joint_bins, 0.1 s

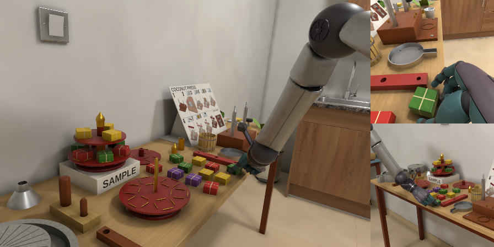R joints 25 73 -3 77 42 -28 36, 658 -358 21, 68 -4 -73, -5 -100 1, 39, tips 15 9 124, 15 84 125, 6 44 75, -10 40 66, -22 39 60. Torso joints 729. Base. Camera 221 415 395, 66 -71 -25, -72 -69 7

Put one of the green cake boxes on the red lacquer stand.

128 128 128 128 128 128 128 94 128 132 128 128 124 128 128 128 128 128 128 128 128 128 128 128 128 128 128
